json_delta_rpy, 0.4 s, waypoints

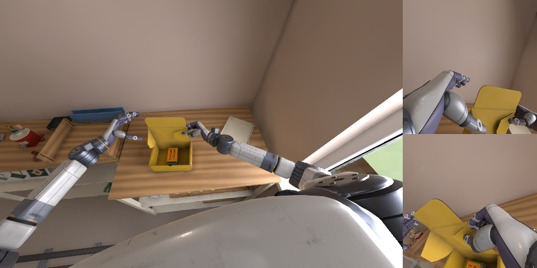R 555 -66 193, 27 93 -26, 96 -25 9, 3, tips 15 36 123, 21 54 125, 4 54 124, -13 56 121, -27 52 109. L 586 133 271, 9 -93 -36, -88 9 -47, 96, tips 15 13 123, 21 -106 124, 4 -105 125, -13 -106 122, -28 -103 103. Base. Head -18 53. Camera 120 -22 739, 57 -18 -80, -30 -95 0

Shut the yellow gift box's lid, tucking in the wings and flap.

{"right": {"position": {"x": 1.0, "y": -0.3, "z": 0.0}, "grip": 0.00, "thumb": {"thumb_x": 0.0, "thumb_y": 8.9, "thumb_z": -2.7}, "index": {"index_x": -1.0, "index_y": -7.9, "index_z": -2.7}, "middle": {"middle_x": 0.0, "middle_y": -3.0, "middle_z": -0.9}, "ring": {"ring_x": 0.0, "ring_y": -0.1, "ring_z": 0.8}, "little": {"little_x": 0.1, "little_y": -0.1, "little_z": 0.0}}, "left": {"position": {"x": -18.1, "y": -35.3, "z": 61.5}, "rotation": {"roll": 1.3, "pitch": -23.9, "yaw": 10.3}, "thumb": {"thumb_x": 0.3, "thumb_y": -0.3, "thumb_z": 0.0}, "index": {"index_x": -0.1, "index_y": 0.0, "index_z": 0.2}, "middle": {"middle_x": 0.0, "middle_y": -1.6, "middle_z": -0.4}, "ring": {"ring_x": -0.1, "ring_y": -0.6, "ring_z": -0.4}, "little": {"little_x": 0.0, "little_y": -1.6, "little_z": -0.4}}, "head": {"pan": -0.1, "tilt": 0.0}}
